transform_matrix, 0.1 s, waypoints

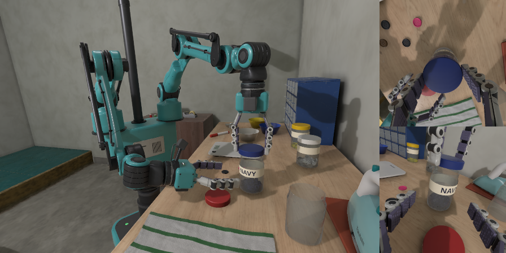R 708 1 67, 31 93 -20, 95 -32 0, 100. L 730 79 136, -1 0 -100, 86 51 -1, 73. Camera 1093 -366 349, -81 53 -25, 55 83 -6
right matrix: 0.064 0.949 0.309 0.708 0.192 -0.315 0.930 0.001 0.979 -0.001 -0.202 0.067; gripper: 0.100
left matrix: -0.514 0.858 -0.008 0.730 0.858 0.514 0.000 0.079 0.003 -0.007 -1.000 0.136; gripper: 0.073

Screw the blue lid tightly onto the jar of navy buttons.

right matrix: 0.066 0.949 0.309 0.708 0.191 -0.316 0.929 0.005 0.979 -0.002 -0.202 0.067
left matrix: -0.514 0.858 -0.002 0.732 0.858 0.514 0.001 0.080 0.002 -0.001 -1.000 0.135; gripper: 0.063
